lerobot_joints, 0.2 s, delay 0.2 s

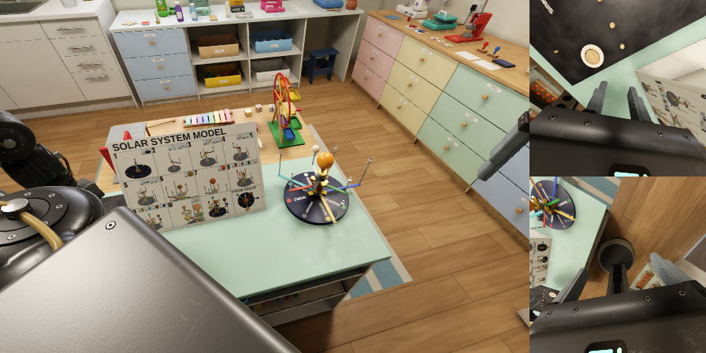R joints 155 10 -133 109 -42 52 -173, 441 -120 471, 0 0 -100, 0 -100 0, 110. L joints 76 123 -99 125 -68 1 9, 112 583 142, 2 -12 -99, 99 15 0, 37. Torso joints 749. Base. Head 36 48. Camera 114 46 683, 54 39 -74, 59 -81 0
{"right_j1.pos": 155.5, "right_j2.pos": 9.8, "right_j3.pos": -132.9, "right_j4.pos": 109.2, "right_j5.pos": -42.0, "right_j6.pos": 52.3, "right_j7.pos": -172.7, "right_grip.pos": 100, "left_j1.pos": 76.1, "left_j2.pos": 123.4, "left_j3.pos": -99.0, "left_j4.pos": 125.5, "left_j5.pos": -67.8, "left_j6.pos": 1.1, "left_j7.pos": 9.2, "left_grip.pos": 34, "t1.pos": 748.7, "forward.pos": 0.0, "left.pos": 0.0, "turn_left.pos": 0.0, "pan.pos": 36.0, "tilt.pos": 48.0}

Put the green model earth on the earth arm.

{"right_j1.pos": 155.6, "right_j2.pos": 9.7, "right_j3.pos": -132.9, "right_j4.pos": 108.9, "right_j5.pos": -42.1, "right_j6.pos": 52.6, "right_j7.pos": -172.9, "right_grip.pos": 100, "left_j1.pos": 75.3, "left_j2.pos": 137.0, "left_j3.pos": -104.3, "left_j4.pos": 114.9, "left_j5.pos": -64.6, "left_j6.pos": 3.5, "left_j7.pos": -14.8, "left_grip.pos": 34, "t1.pos": 747.1, "forward.pos": 0.1, "left.pos": 0.2, "turn_left.pos": 0.0, "pan.pos": 36.0, "tilt.pos": 48.0}
